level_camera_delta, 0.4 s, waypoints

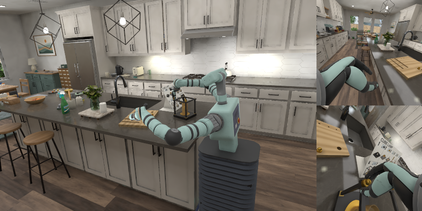R 129 584 1985, 0 100 0, -22 0 97, 25, tips 12 20 105, 20 58 106, 6 58 105. L -185 535 1349, 21 64 74, 96 0 -27, 13, tips 13 -21 104, 13 -58 106, 6 -37 62. Base. Camera 786, -2 31 95, 100 6 0

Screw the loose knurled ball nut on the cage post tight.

R500500501500406500500t500500500i500500500m500500500 L500500500500500500499t500501500i500501500m500500500 B500500500
